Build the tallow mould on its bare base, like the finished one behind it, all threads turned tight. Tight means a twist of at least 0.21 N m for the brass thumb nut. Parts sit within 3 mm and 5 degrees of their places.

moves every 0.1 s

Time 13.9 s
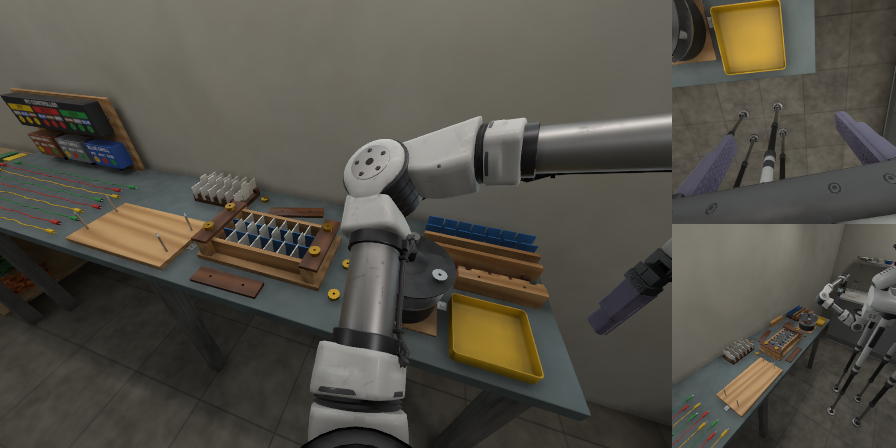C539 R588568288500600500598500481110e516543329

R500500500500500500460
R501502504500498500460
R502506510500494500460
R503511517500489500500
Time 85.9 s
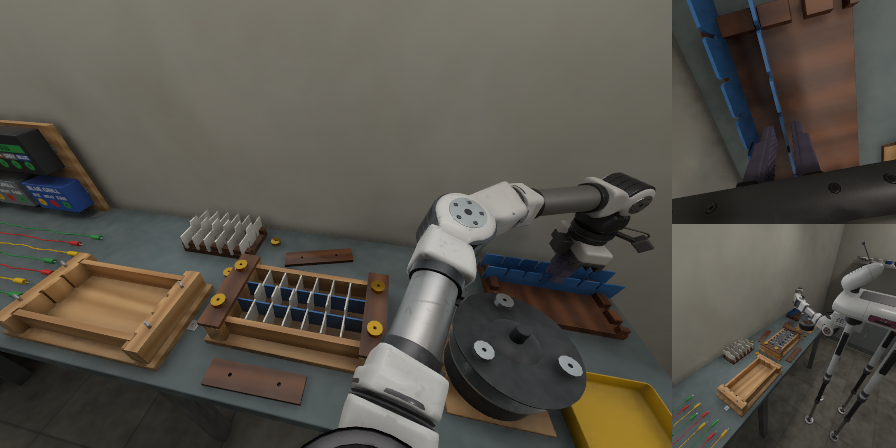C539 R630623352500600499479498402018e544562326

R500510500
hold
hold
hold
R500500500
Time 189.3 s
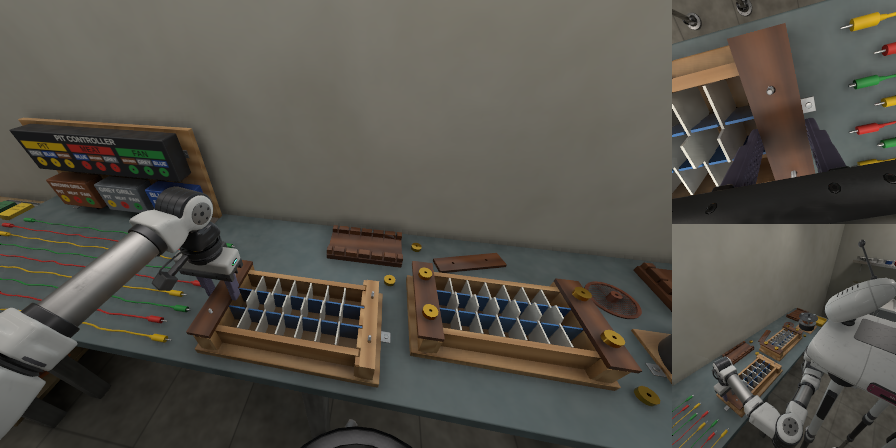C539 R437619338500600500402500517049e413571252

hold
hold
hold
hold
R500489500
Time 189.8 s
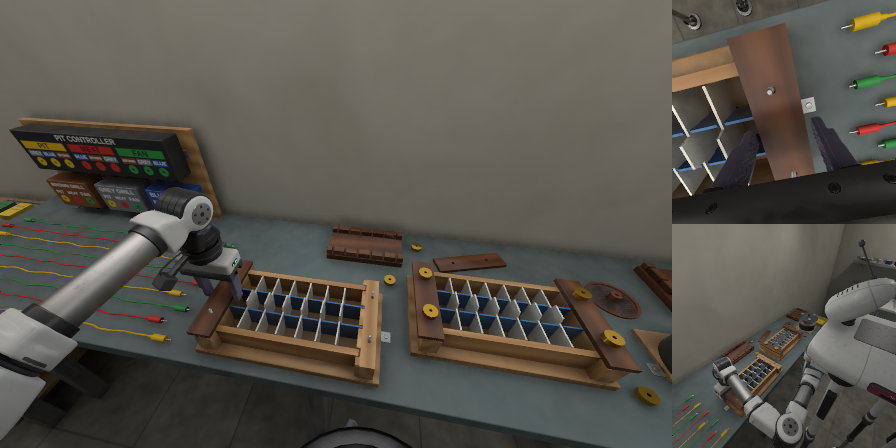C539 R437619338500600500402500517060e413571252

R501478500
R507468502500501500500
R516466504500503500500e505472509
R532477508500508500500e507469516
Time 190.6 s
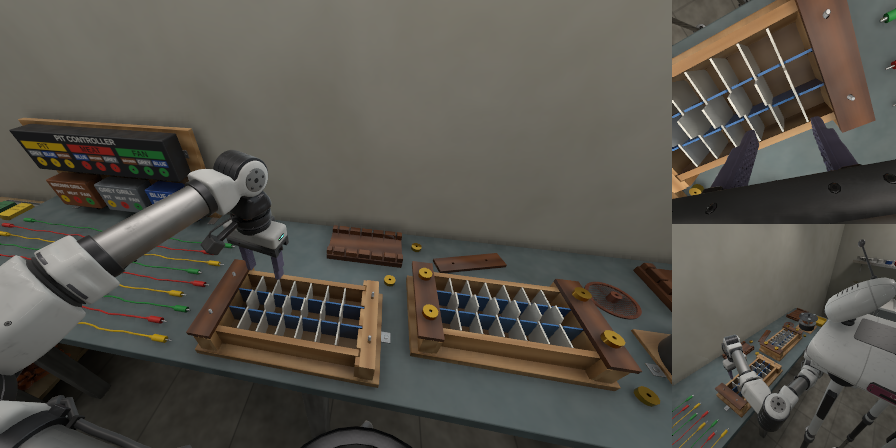C539 R464606344500600500408500538060e417558266

R556501513500513500500
R556502514500513499500
R556502514500513499500
R555501514500513500500
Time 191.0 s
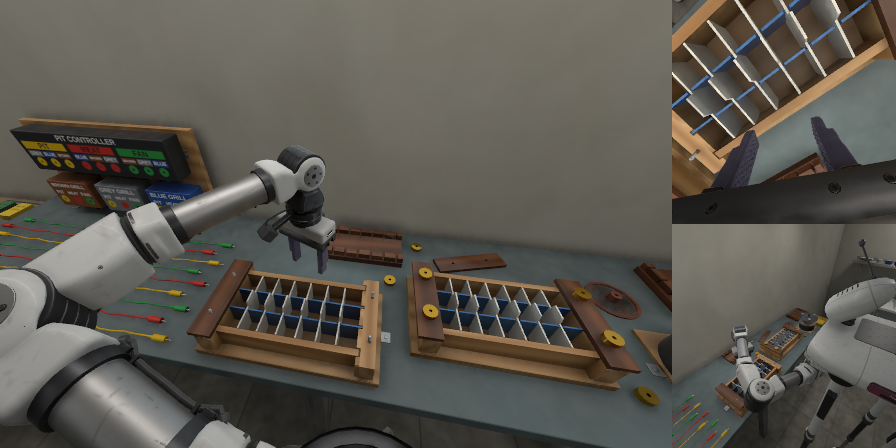C539 R484607349500600499415500553060e424556284

R555501514500513500500
R556501514500512499500
R556501514500512499500
R555501513501513500500
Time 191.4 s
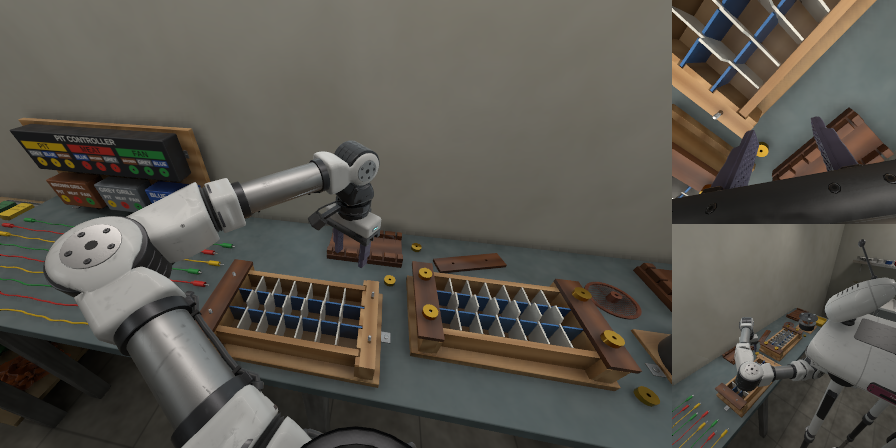C539 R510607356500600499428501569060e436555303

R555501513501513500500
R556501514500513499500
R556501514500513499500
R556501514500513500500
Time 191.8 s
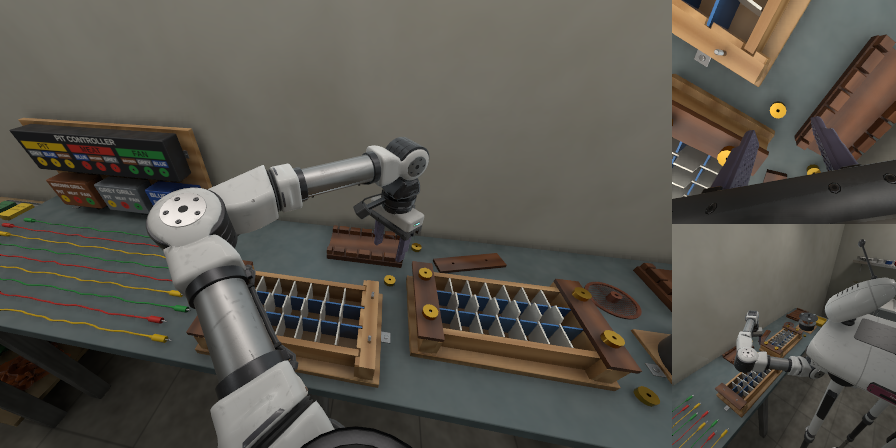C539 R534608362500600499442501582060e452555318

R555501513501513500500
R555501514501513499500
R556501514501513499500
R556501514500513500500
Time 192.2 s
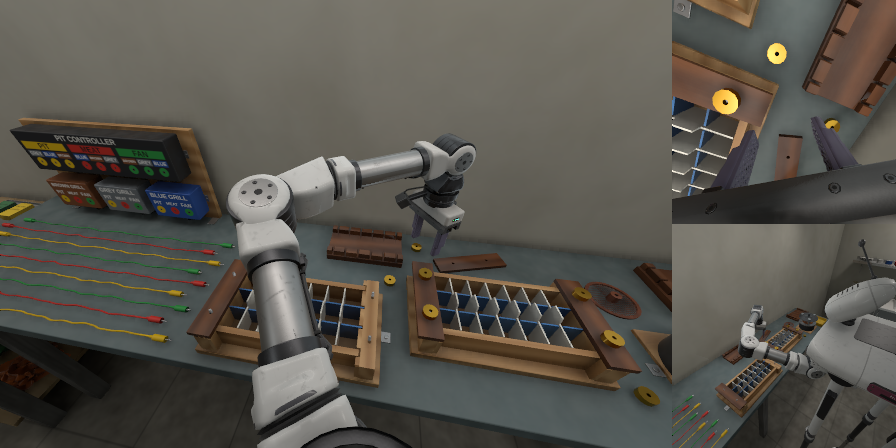C539 R557608367500600499459501591060e473556329

R556500514500513500500
R555500514500513499500
R555501514501513499500
R552501513501512500500
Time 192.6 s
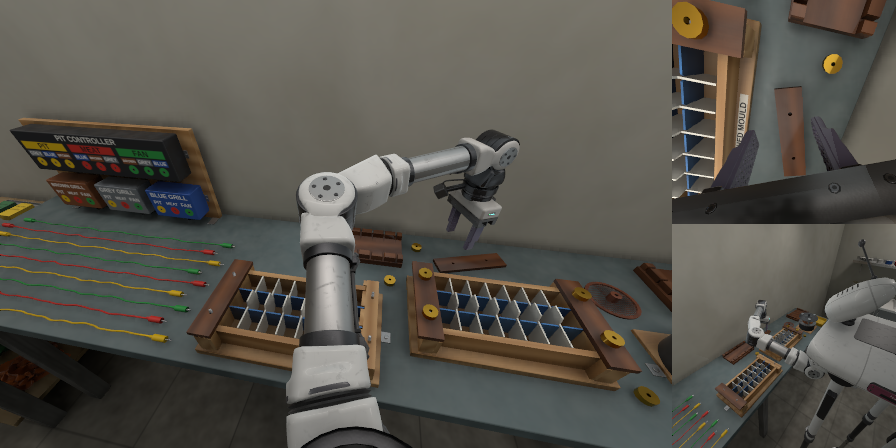C539 R580609373500600498476501597060e496558335

R548500512501511500500
R537500510501509499500
R526500507501506499500
R513500504
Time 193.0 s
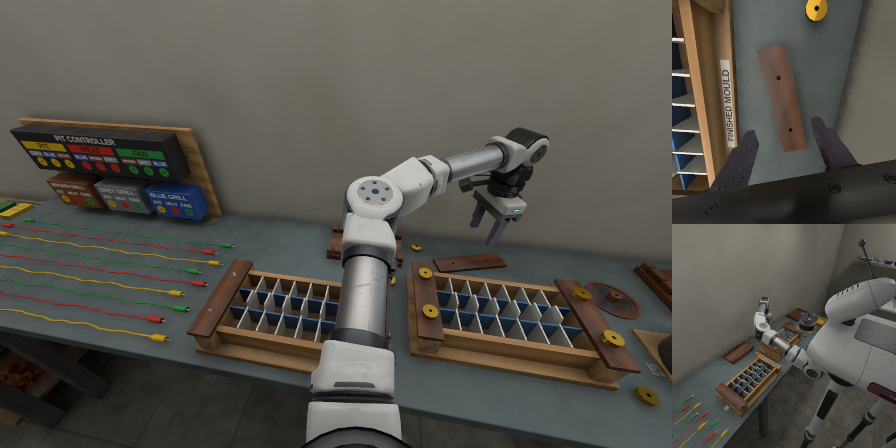C539 R593609376500600499487501599060e514559335

R504500502500501500500
hold
R499500500
R500502500500500500506
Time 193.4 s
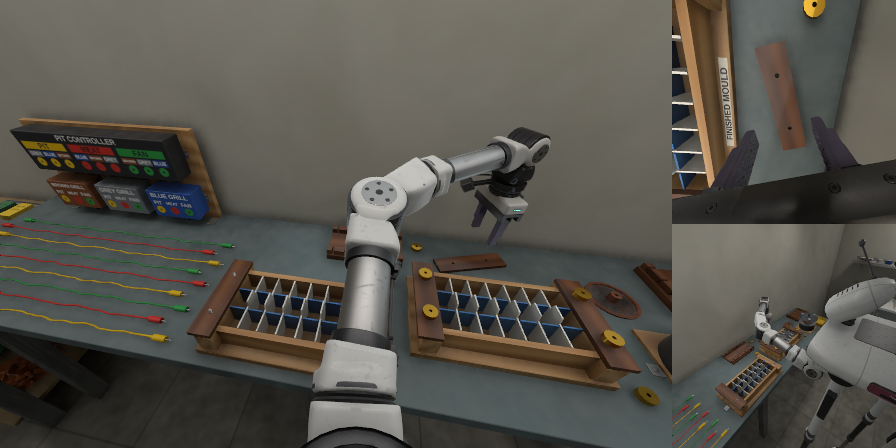C539 R594609377500600499488501599060e516560335

R500513500
R500526500
R500540500
R500546501
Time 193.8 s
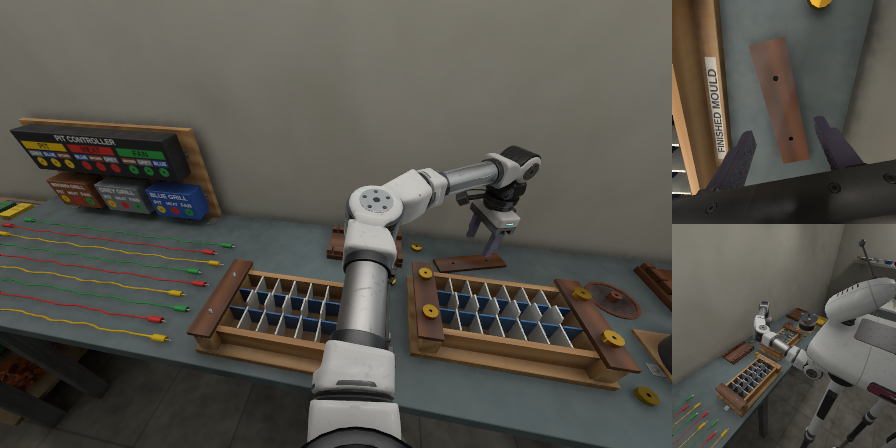C539 R595621376499600499488501599066e515564336

R500543500
R500534500
R500525500
R500520500
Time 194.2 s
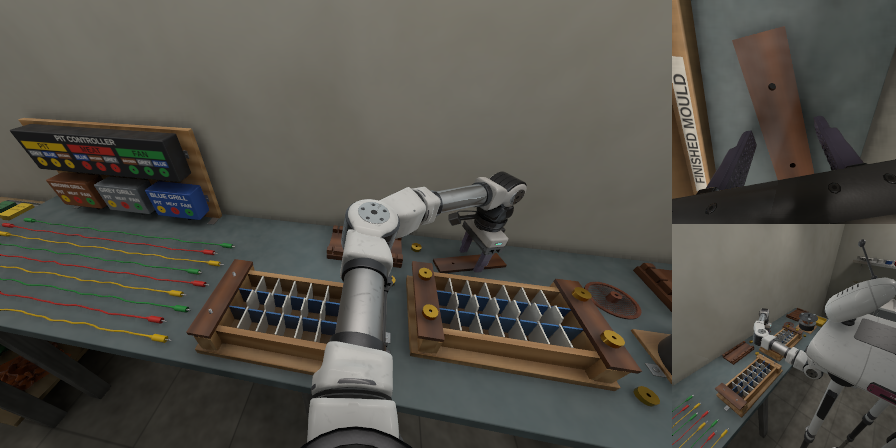C539 R595635376500600499488501599066e514572337

R500511500
hold
R500500500
hold
R500500500500500500460
R500500500500500500460
R500500500500500500460
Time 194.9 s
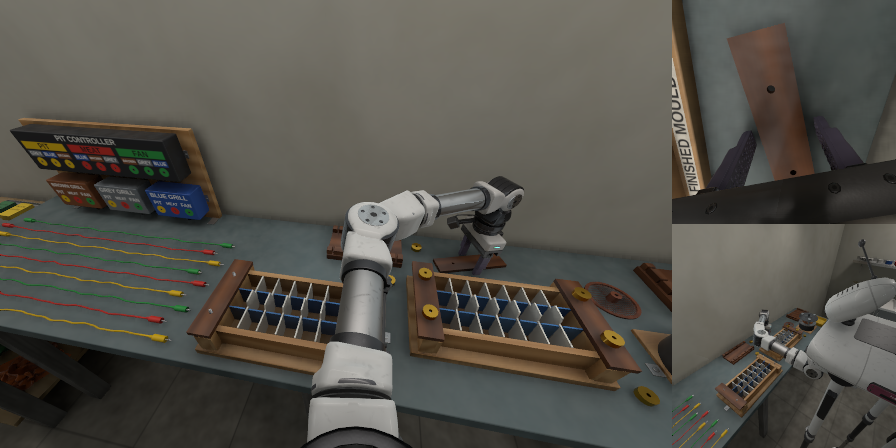C539 R595637376500600499488501599066e514573337

hold
hold
R500500500500500500460
R500500500500500500490
R500500500500500500490
R500500500500500500490
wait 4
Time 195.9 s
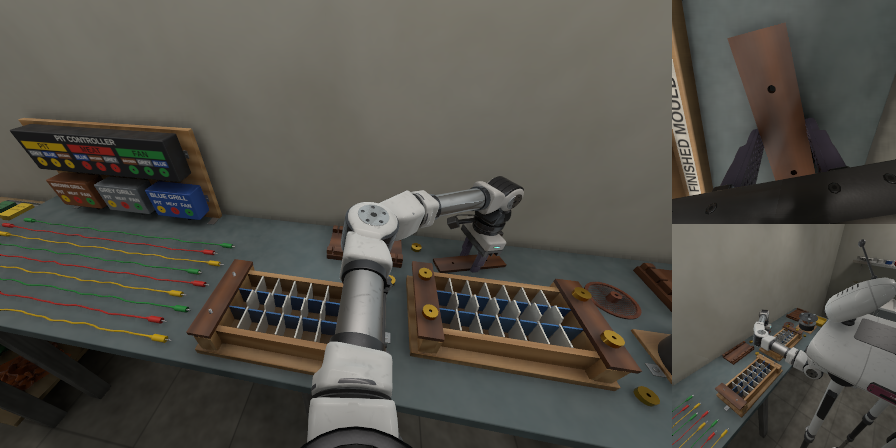C539 R595637376500600499488501599047e514573337

R500490500
R500478500
R500464500
R500456500
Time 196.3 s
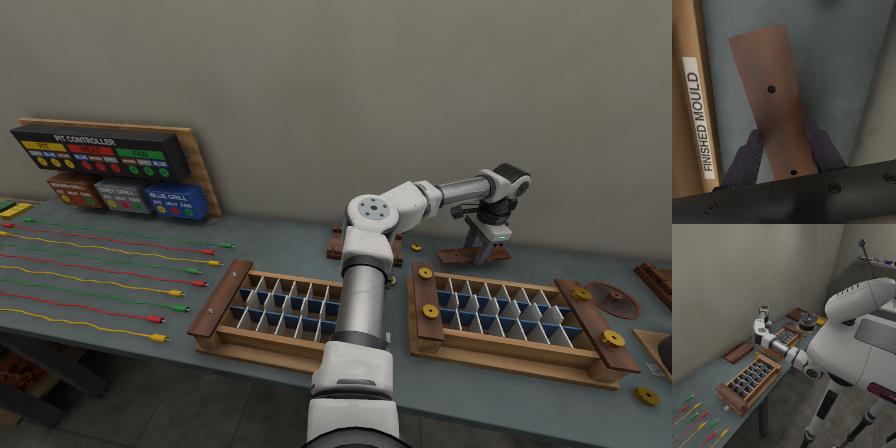C539 R595626377500600499488501599047e514569337

R499450499
R497449497500498500500
R487459488500492500500
R477473479500486500500
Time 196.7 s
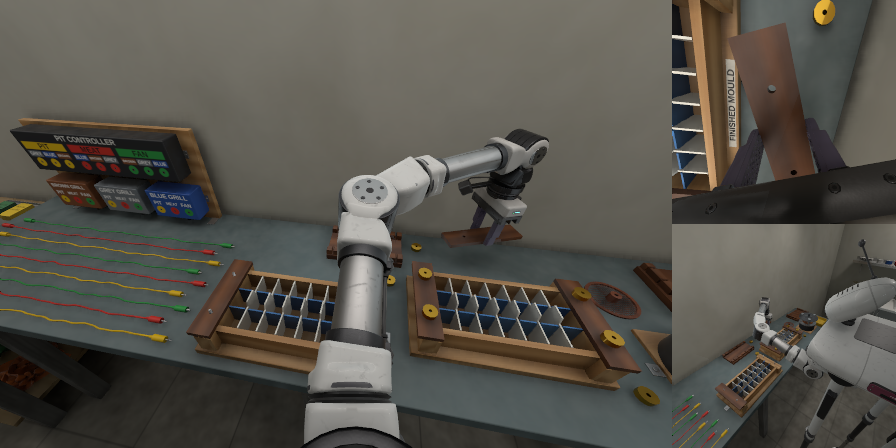C539 R592609375500600499483501599047e512559335

R470489474500482500500
R468497472499481500500
R467502471499481500500
R467502470499481500500
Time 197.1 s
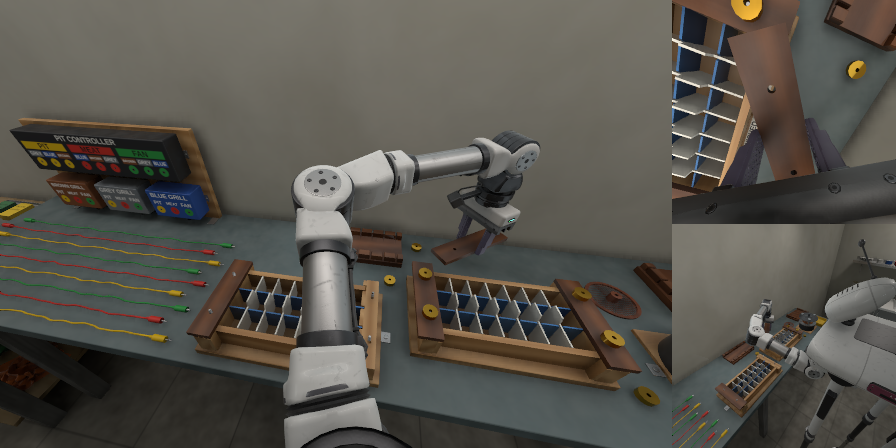C539 R578606362500600500455500590047e495554334

R467502470499480500500e461496493
R468502471500480501500
R468502471500481501500
R468502470499481500500
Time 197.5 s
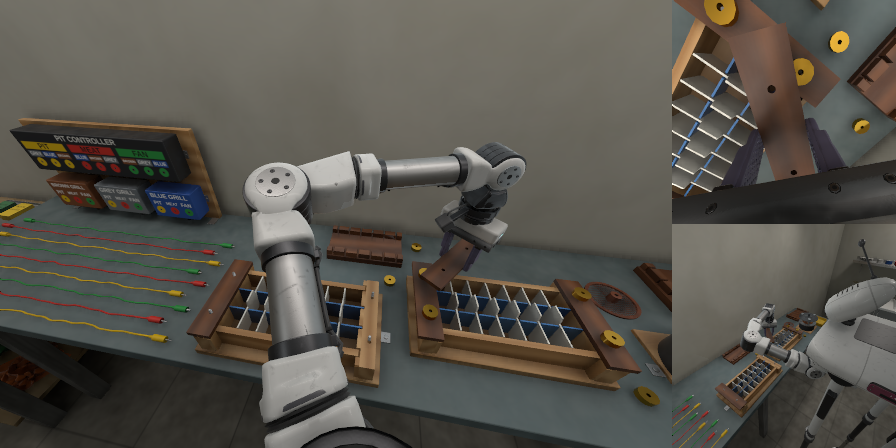C539 R565606350500600500433500574047e479551330

R467502471499481500500
R468502471499481500500
R468501471500481500500e466498483
R468501471500481500500e466510486
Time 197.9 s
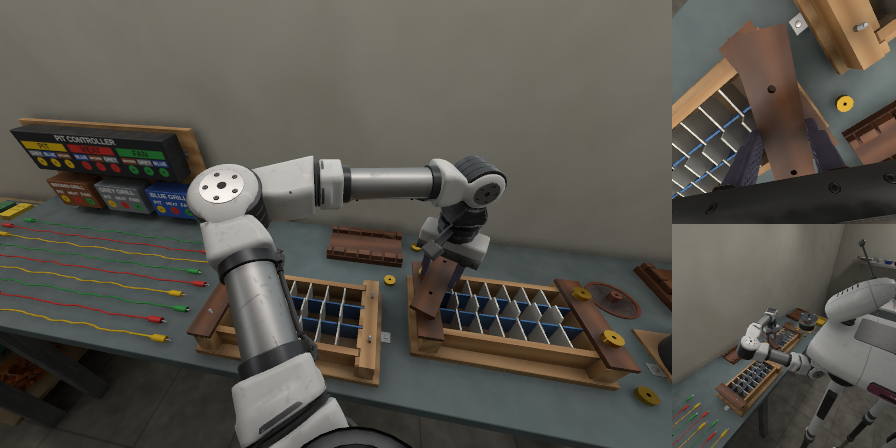C539 R551607338500600501415500552047e464549324

R468501471499481500500e467511485
R469501472499481500500
R470501473499482500500
R473501475500483500500
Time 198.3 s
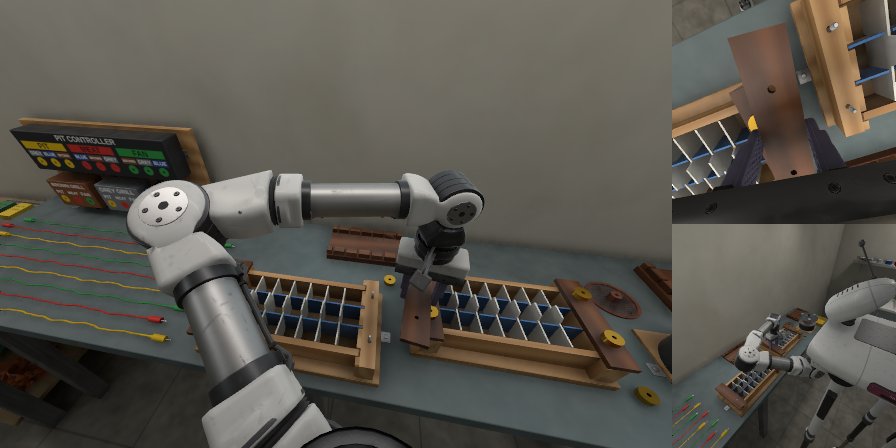C539 R539607326501600500404500528047e451550316

R479501480500487500500
R485500486499491501500
R492500493
hold
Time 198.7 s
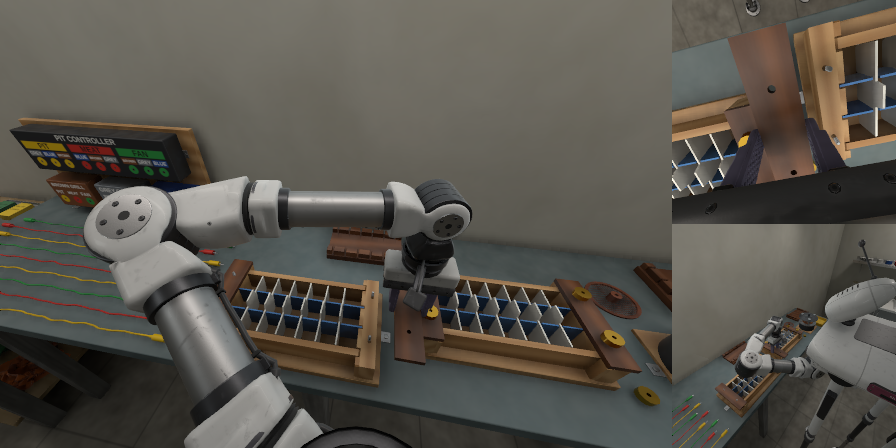C539 R533607321500600500401500517047e444549309

R500500500500500500500
hold
R498500501
R490501502
R480502504
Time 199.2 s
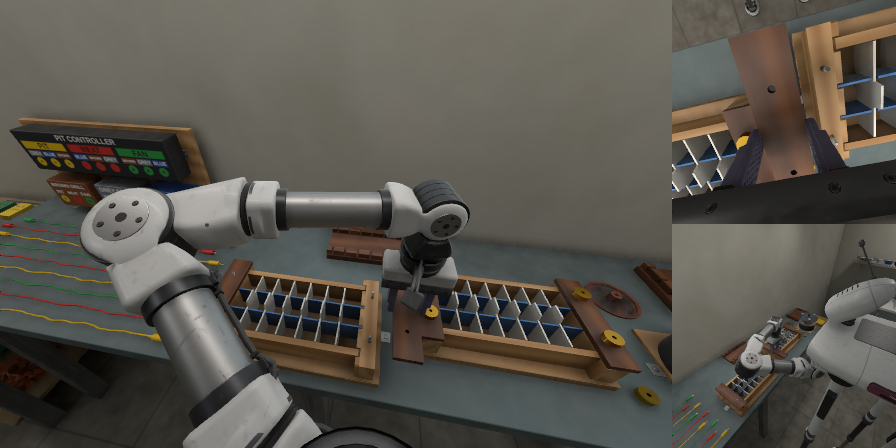C539 R532608322500600500401500517047e443549308

R472502505
R470503505
R474506504
R479509504
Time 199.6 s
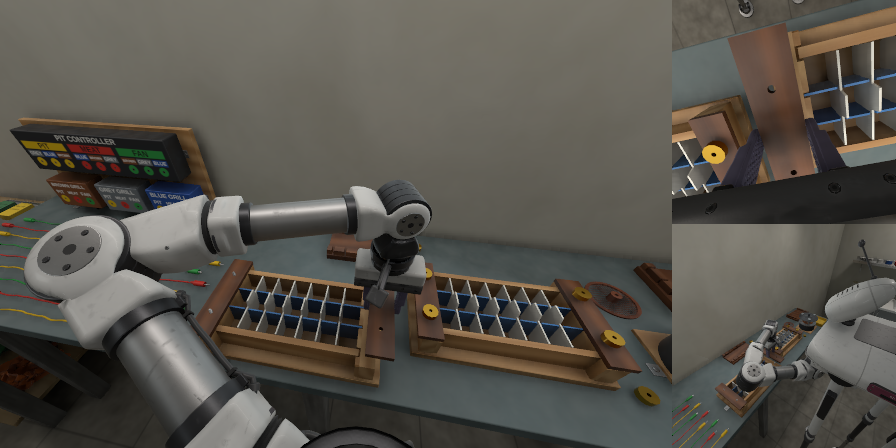C539 R522609323500600500401500517047e434553300

R488511502
R496511501
R500509500
R500507500
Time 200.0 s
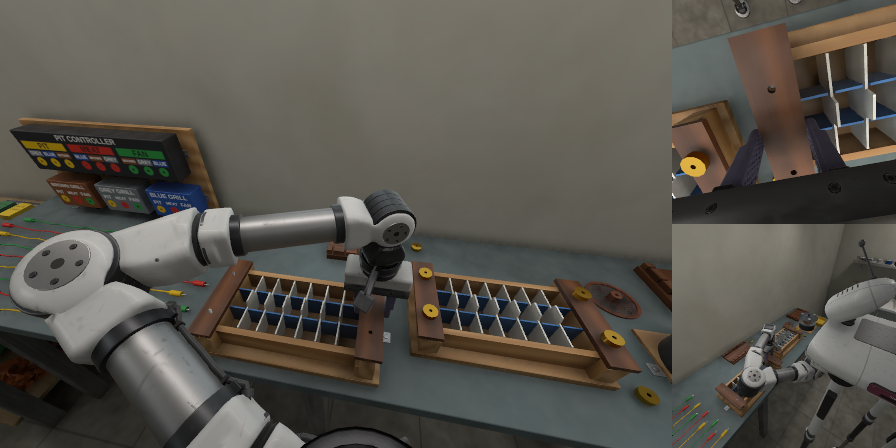C539 R517613324500600500401500517047e431556298

R500507500e499507502
R500507500
R500508500
R500508500
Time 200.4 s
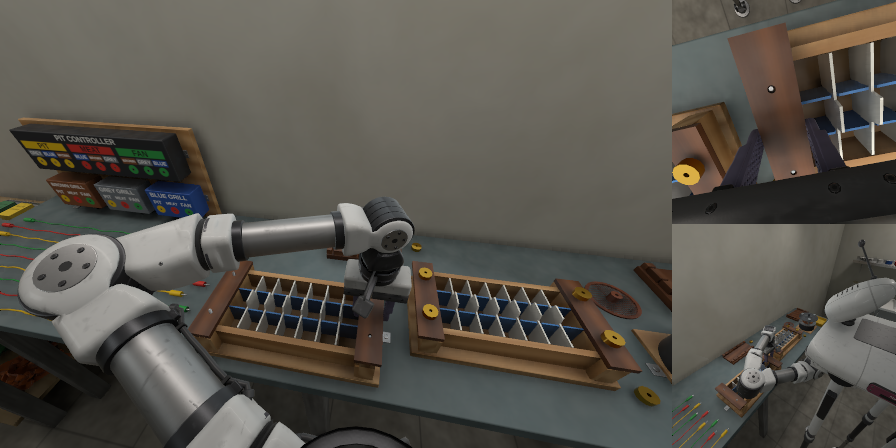C539 R517617324500600500401500517047e431558298

hold
hold
hold
R500502500
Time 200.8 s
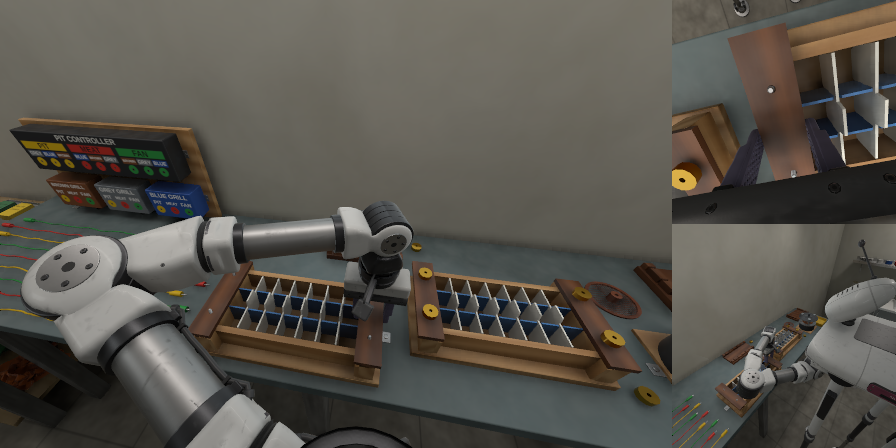C539 R517618324500600500401500517047e431559298

R500504500
R500504500
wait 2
R500501500500500500513
hold
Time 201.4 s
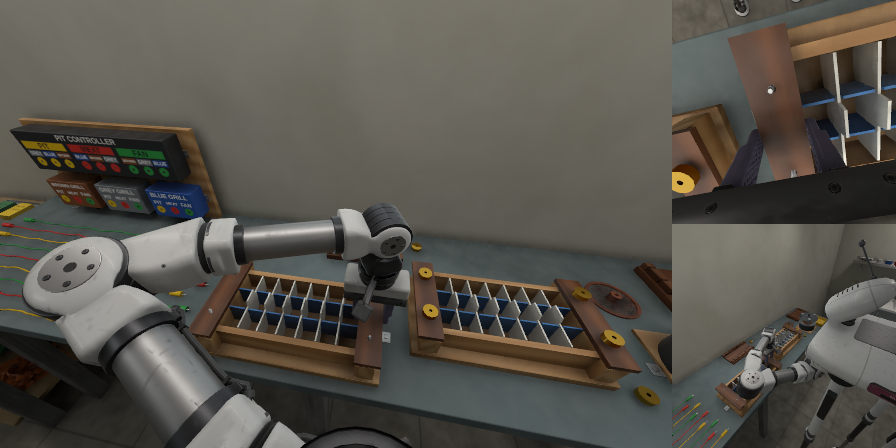C539 R517619324500600500401500517047e431559299

hold
hold
hold
hold
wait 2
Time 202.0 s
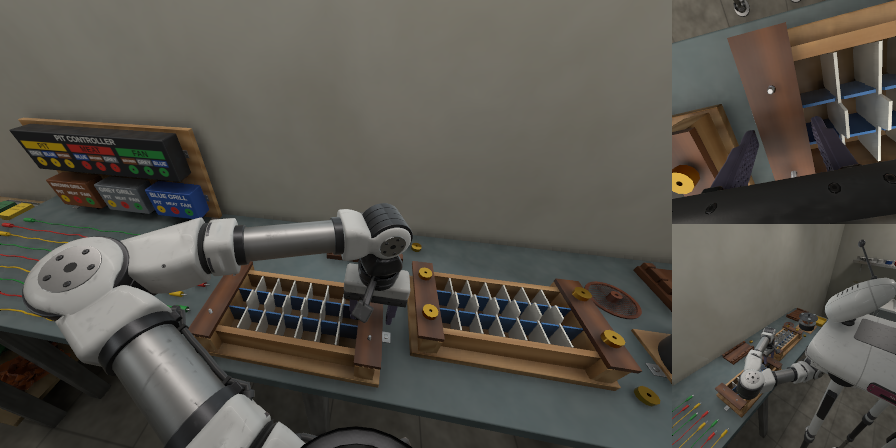C539 R517619324500600500401500517060e431559299

R500490500
R500479501
R502469505500498500500
R506467512500495500500
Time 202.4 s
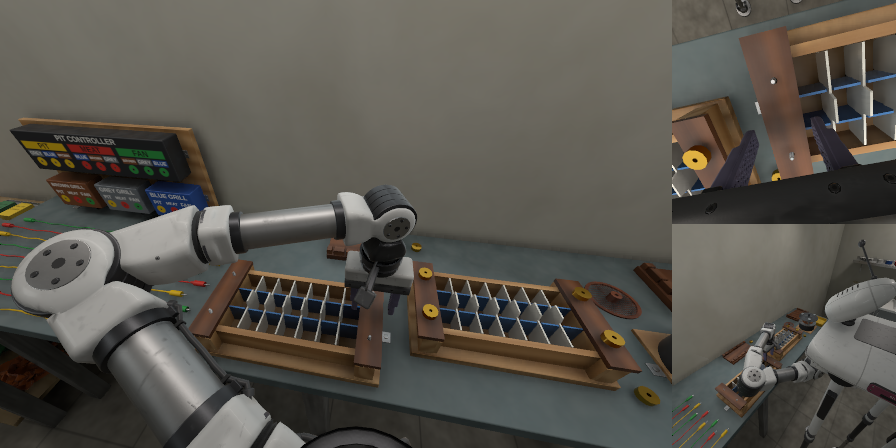C539 R518610326500600500401500515060e432556298

R514478526500490500500
R521494541500485500500
R524503549500482500500
R524504549500481500500
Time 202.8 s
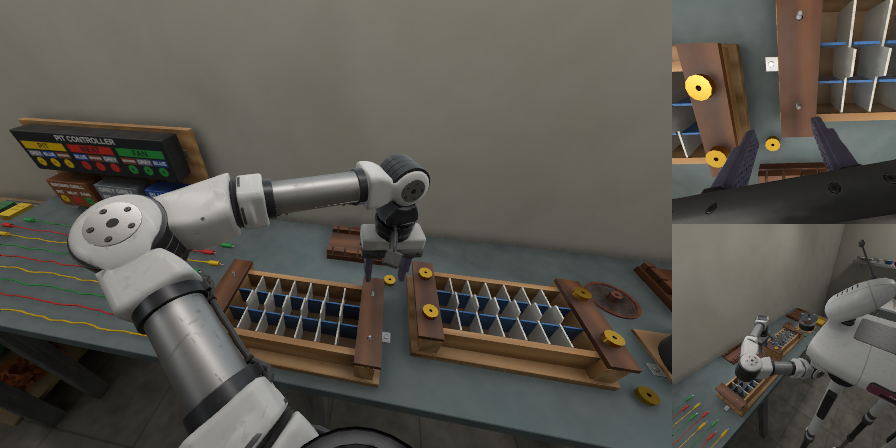C539 R526607342500600499400500493060e441550307

R523504546501482500500
R521504542501484500500
R516503533501488500500
R511502523501491500500e515504513
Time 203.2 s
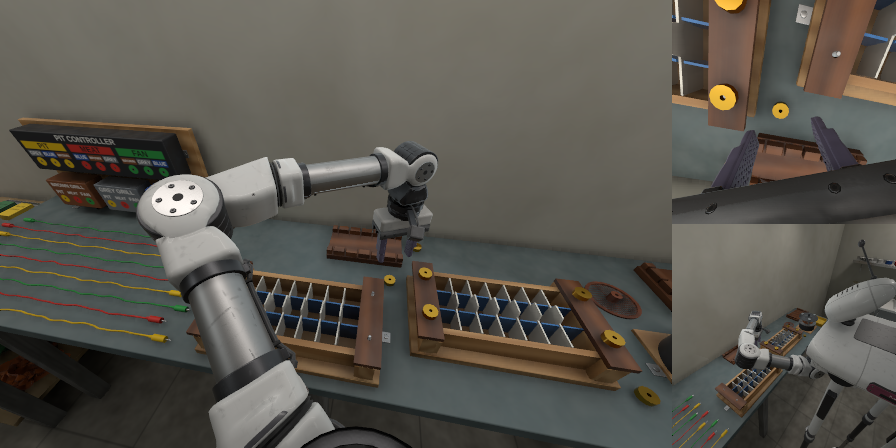C539 R534608357500600499404500473060e453549317

R506501512501495500500
hold
hold
hold
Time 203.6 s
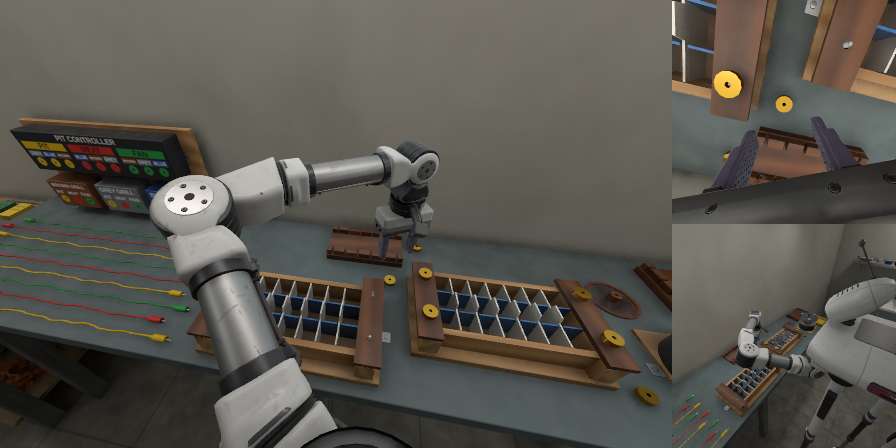C539 R535608359500600500405500470060e455550319

R500510500500500500484
R500521500
R500532500
R499537500
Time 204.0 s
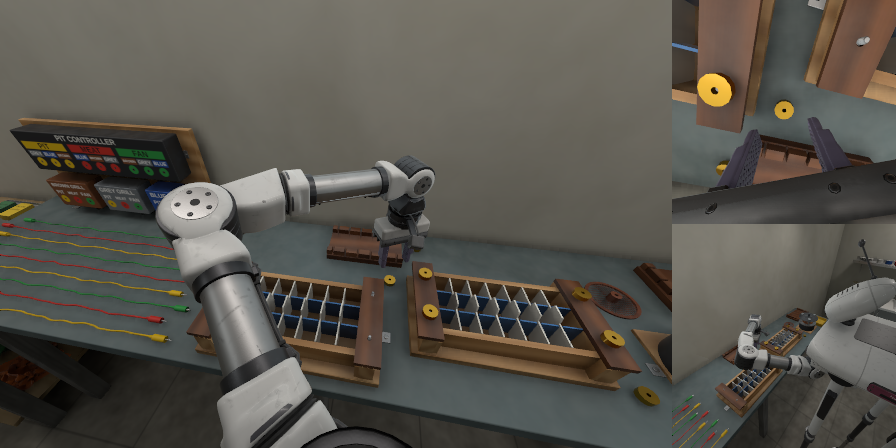C539 R535616359500600499405500470053e455553320

R499537500
R500533500
R500526500
R500521500
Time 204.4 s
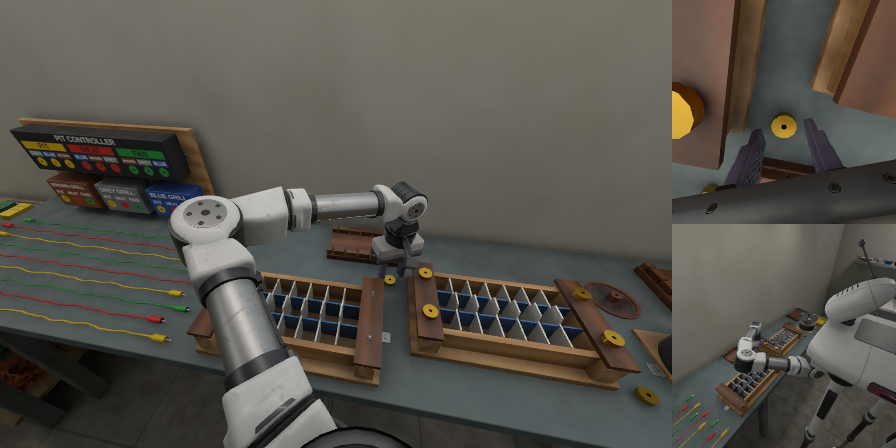C539 R535631359500600499405500470044e454560321

R500517500
R500515500
R500509500
hold
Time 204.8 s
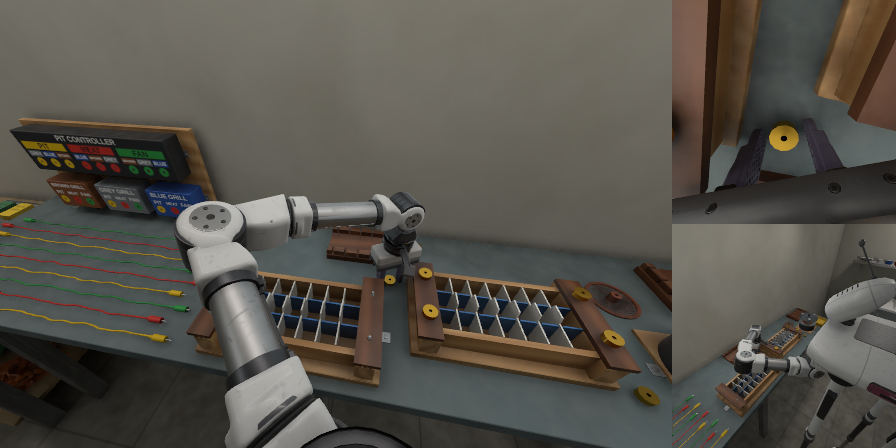C539 R535636359500600499405500470044e454563322

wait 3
R500500500500500500460
R500500500500501500460
R500500500500501500460
R500500500500500500500
hold
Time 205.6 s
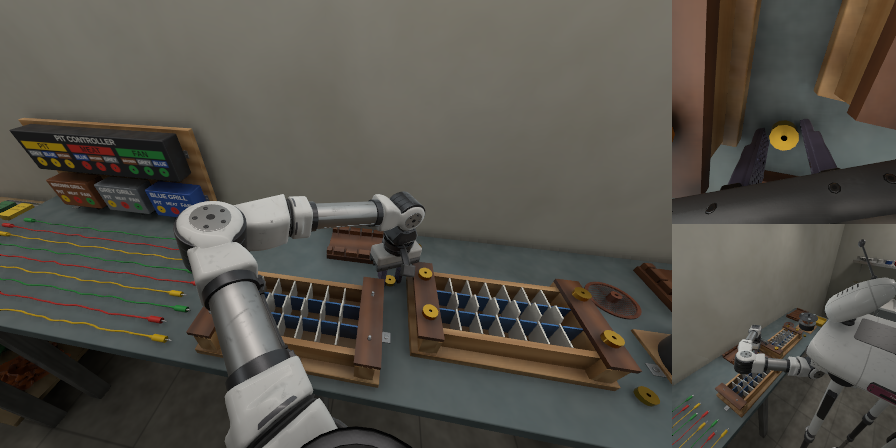C539 R535636359500600500404500471030e454563322

R500500500500500500470
hold
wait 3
R500490500
R500478500
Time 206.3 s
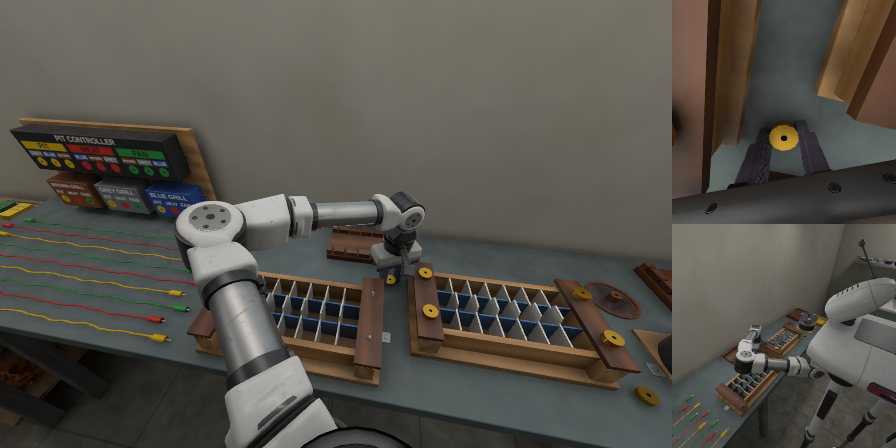C539 R535635359500600499404500471029e454562322

R500465500
R499456500
R498449500500499500500
R494449499500498500500
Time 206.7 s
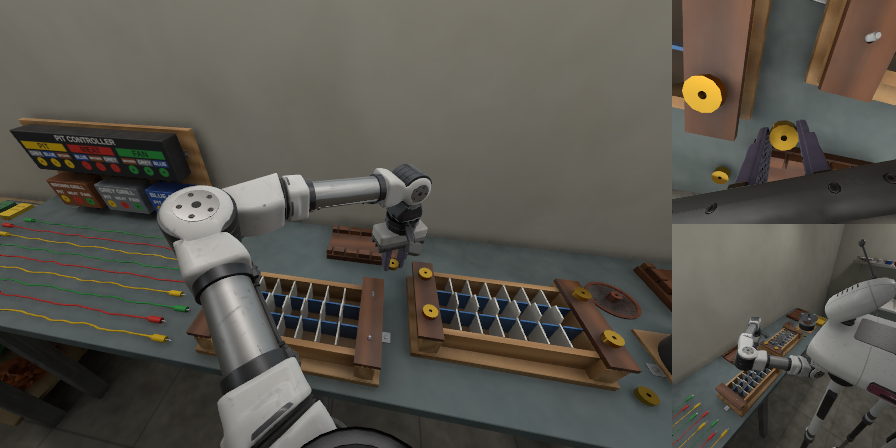C539 R534617360500600500405500470029e454553319

R479460497500493500500
R461474496500487500500e474491475
R449488495499483500500
R445498495499482500500
